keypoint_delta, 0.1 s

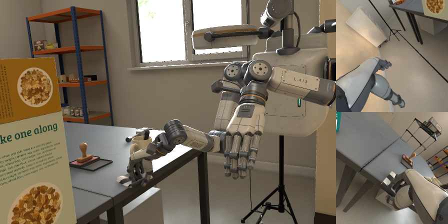R -120 384 901, -17 98 10, -85 -19 49, 22, tips 15 30 123, 21 66 125, 4 68 125, -12 63 122, -28 65 110. L 150 245 641, 0 100 0, 54 0 84, 96, tips 15 12 123, 21 -106 124, 4 -106 125, -13 -107 122, -28 -104 102. Camera 1136, -1 17 98, 100 7 0

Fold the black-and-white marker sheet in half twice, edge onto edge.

R490500506507497495531508482t500503500i500497500m500499499r500500500l500500500 L500500500
